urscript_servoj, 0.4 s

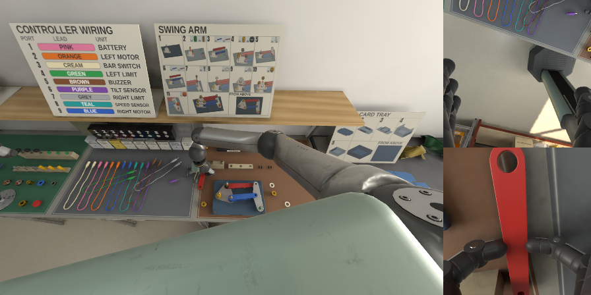R joints 54 7 -83 68 -77 -34 77, 474 11 807, 0 0 -100, 38 93 0, 17, tips 0 -19 128, 23 91 138, 0 16 131, -23 91 139. L joints 9 139 6 117 -77 50 -148, 361 429 1342, 0 0 -100, 0 -100 0, 126, tips 0 76 145, 23 -74 147, 0 -74 147, -23 -74 147. Torso joints 862. Base. Head -13 56. Camera 124 -14 1577, 54 -13 -83, -22 -97 0
servoj([0.9460, 0.1149, -1.4452, 1.1807, -1.3375, -0.5862, 1.3401]) # right
rq_move(220) # right
set_thumb([0.000, -0.019, 0.128]) # right
set_index([0.023, 0.091, 0.138]) # right
set_middle([0.000, 0.016, 0.131]) # right
set_ring([-0.023, 0.091, 0.139]) # right
servoj([0.1647, 2.4251, 0.0961, 2.0506, -1.3458, 0.8695, -2.5877]) # left
rq_move(0) # left
set_thumb([0.000, 0.076, 0.145]) # left
set_index([0.023, -0.074, 0.147]) # left
set_middle([0.000, -0.074, 0.147]) # left
set_ring([-0.023, -0.074, 0.147]) # left
set_torso([0.862])
set_base([0.000, 0.000, 0.0000])
set_head([-0.2267, 0.9760])

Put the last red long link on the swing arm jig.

servoj([1.0038, 0.1285, -1.5279, 1.2392, -1.3236, -0.5275, 1.4080]) # right
rq_move(250) # right
set_thumb([0.000, -0.004, 0.120]) # right
set_index([0.023, 0.089, 0.140]) # right
set_middle([0.000, -0.009, 0.114]) # right
set_ring([-0.023, 0.089, 0.140]) # right
servoj([0.1732, 2.4236, 0.0933, 2.0556, -1.3482, 0.8695, -2.5882]) # left
set_base([0.000, 0.000, 0.0002])
set_head([-0.2249, 0.9761])
